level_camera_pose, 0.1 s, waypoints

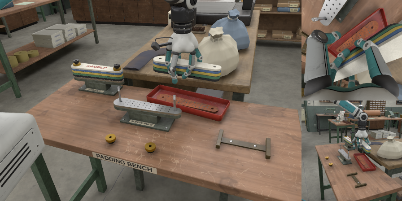R 86 384 792, -1 100 -1, 52 1 86, 105, tips 0 -55 147, 25 -9 151, 37 52 149, -37 51 149, -11 -6 148. Base. Camera 1333, -3 53 85, 100 6 0
R522596448499600499552501586105t500500500i500500500m500500500r500500500l500500500 B500500500

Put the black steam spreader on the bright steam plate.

R519595446500600500552500585091i499504499m498494500r503494500l502505499 B499500500
